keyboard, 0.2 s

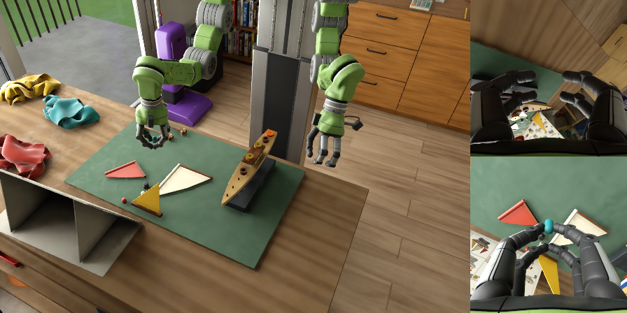R -249 788 891, -10 100 1, 99 10 8, 9, tips 19 -11 147, 18 14 147, -18 5 144, -18 -6 144. L 238 735 752, -20 90 -38, 9 -37 -92, 37, tips 19 27 131, 18 -26 131, -18 -26 131, -18 26 131. Base. Camera 935, 1 69 72, 100 -1 0

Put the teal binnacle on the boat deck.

R> d41 r12 w3 i2 q16 l2 x9 index -1 0 0 L> x1
